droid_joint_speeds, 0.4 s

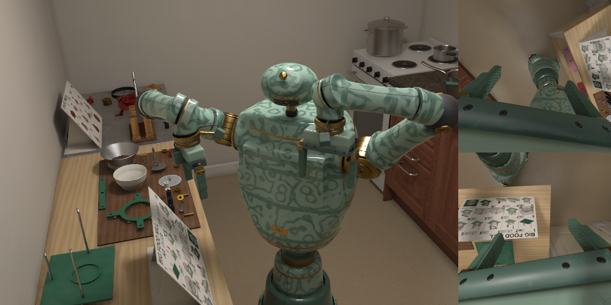R joints 131 25 -96 86 -97 121 -123, 443 -96 484, 0 8 -100, 58 81 7, 110. L joints 162 44 -119 102 -88 125 -173, 356 233 545, 7 0 -100, 0 -100 0, 110. Torso joints 386. Base. Camera 1330 595 1168, -74 -48 -47, -52 85 -6

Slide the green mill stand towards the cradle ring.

[-0.20, 0.26, 0.06, -0.05, -0.16, -0.06, 1.26, 0.00, 0.01, 0.00, 0.00, -0.01, 0.00, 0.01, -0.01, 0.00, -0.002, 0.000, 0.000, 0.000]
